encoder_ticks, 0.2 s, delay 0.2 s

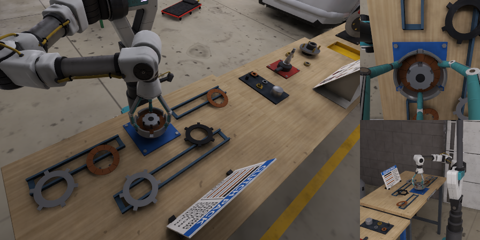R joints 89 52 -79 108 -91 97 -95, 478 -178 64, 1 0 -100, 87 -49 0, 101, tips 0 -58 199, 49 28 200, -49 28 199. Torso joints 302. Base. Camera 894 -400 621, -49 43 -76, 59 80 8
3064,2639,1145,3280,1008,3155,967,101,0,-58,199,49,28,200,-49,28,199,302,0,0,2048

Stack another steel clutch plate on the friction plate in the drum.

3080,2635,1155,3274,1024,3174,967,103,0,-57,199,50,29,200,-50,29,199,302,0,0,2048
